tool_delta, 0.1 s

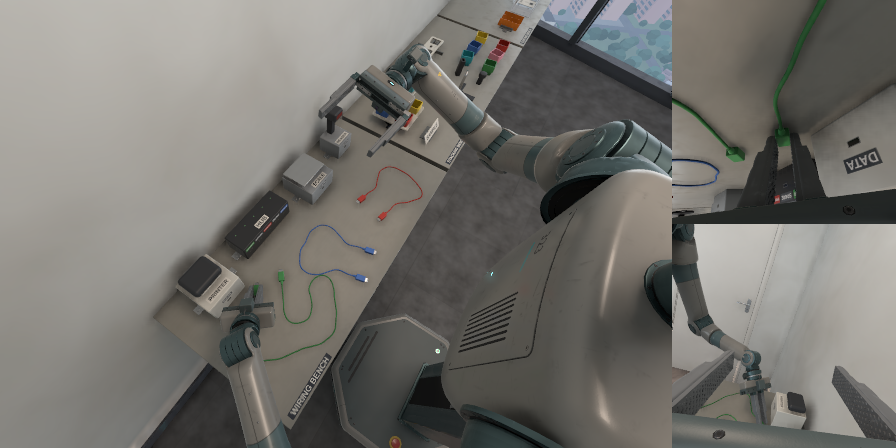R 48 493 500, -63 10 -77, -77 -20 60, 128. L -199 914 265, -8 71 70, -99 0 -12, 17. Base. Camera 935, 4 88 48, 100 -4 0

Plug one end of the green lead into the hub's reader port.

R500500500500500500500 L498500496500500500484 B500500500
